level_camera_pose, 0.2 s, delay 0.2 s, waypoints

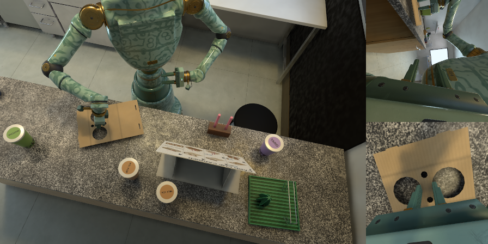R -394 1159 534, -27 96 -8, -25 1 97, 27. L -56 1139 823, -99 0 -16, -6 -94 34, 40. Base. Camera 2052, 5 90 43, 100 -5 0
R402790384473596492475501597027 L486785456401500484494406534040 B500500500

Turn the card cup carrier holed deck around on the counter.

R417790396473596503513501599000 L486785456401501484494406535040
